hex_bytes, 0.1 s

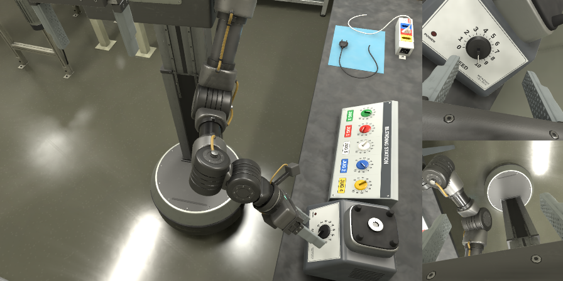R -196 271 398, 0 100 0, -97 0 24, 110. L 182 703 256, 73 61 -30, 11 -54 -84, 78. Camera 1682, -6 80 60, 100 7 0

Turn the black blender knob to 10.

8008008008008008000007F685B79979779C8720DE
